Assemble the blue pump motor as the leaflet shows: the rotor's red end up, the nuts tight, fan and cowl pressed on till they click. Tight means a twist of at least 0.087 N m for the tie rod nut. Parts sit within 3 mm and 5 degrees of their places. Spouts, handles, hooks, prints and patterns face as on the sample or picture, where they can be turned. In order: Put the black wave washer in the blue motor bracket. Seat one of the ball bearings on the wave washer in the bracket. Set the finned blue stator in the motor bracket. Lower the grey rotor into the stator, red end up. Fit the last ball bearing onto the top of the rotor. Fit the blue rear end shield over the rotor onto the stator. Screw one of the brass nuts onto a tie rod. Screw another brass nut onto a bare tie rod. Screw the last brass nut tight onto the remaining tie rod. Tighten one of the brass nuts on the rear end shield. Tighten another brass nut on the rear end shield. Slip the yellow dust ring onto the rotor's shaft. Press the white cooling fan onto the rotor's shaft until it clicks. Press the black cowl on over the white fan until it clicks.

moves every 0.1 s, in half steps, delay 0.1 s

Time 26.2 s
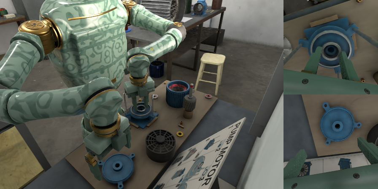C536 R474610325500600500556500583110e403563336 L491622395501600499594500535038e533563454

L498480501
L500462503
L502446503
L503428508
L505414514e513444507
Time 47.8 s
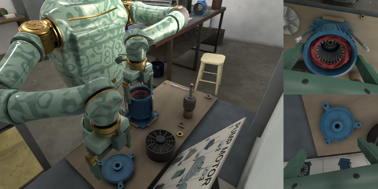C536 R474610325500600500556500583110e403563336 L491605396501600499571500571110e535546453

L523418500
L543426500
L563444499
L584468500
L598486499
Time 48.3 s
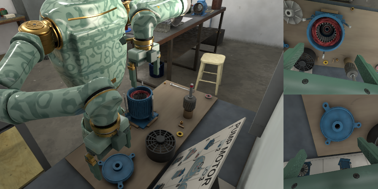C536 R474610325500600500556500583110e403563336 L500587395501600499571500571110e537533458

L604494497500498500500e524520527
L606498499
L603502498
L598506499
L583512499
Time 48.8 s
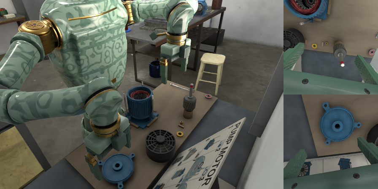C536 R474610325500600500556500583110e403563336 L527585395501600499570500571110e543537465

L563518499
L536520500
L516518501
hold
L500502500
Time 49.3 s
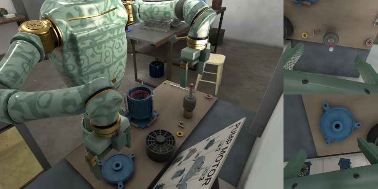C536 R474610325500600500556500583110e403563336 L542589394501600500570500571110e544542467

hold
hold
L498508501500500500460
L498520501500500500460
L498538501500500500460
L500554500500500500460
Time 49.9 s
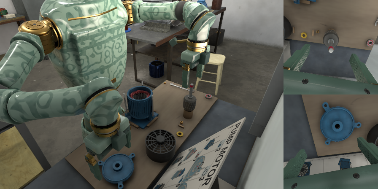C536 R474610325500600500556500583110e403563336 L542592394501600500570499571071e544543467

L500560500500500500463
L498558501
L498544501
L500528503
L498512501
